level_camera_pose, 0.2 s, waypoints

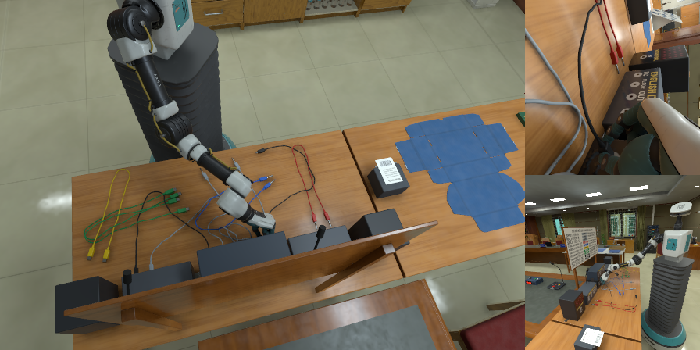R 109 1175 335, 17 81 -56, 96 0 28, 1, tips 17 36 124, 21 58 126, 7 45 63, -11 43 55, -23 42 51. Base. Camera 1231, 7 89 45, 100 -8 0
R527794334517581444596500528001t500500500i500500500m500500500r500500500l500500500 B500500500

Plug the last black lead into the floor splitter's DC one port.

R527794334516580443596500527000t502521492i498478490r501499500l501500499
